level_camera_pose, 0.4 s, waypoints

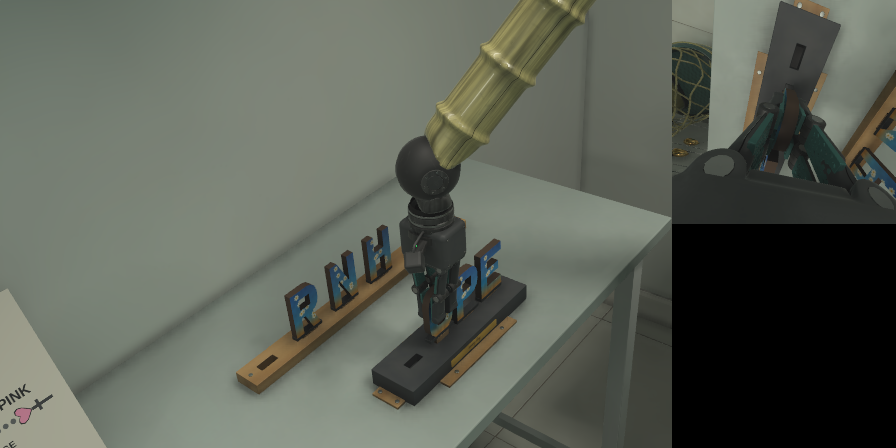R 60 749 928, 0 100 0, -73 0 68, 11. Camera 1704, -7 54 84, 99 12 0
R515687482500600500427500568011

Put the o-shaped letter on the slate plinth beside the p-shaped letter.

R515690482500600500427500568000
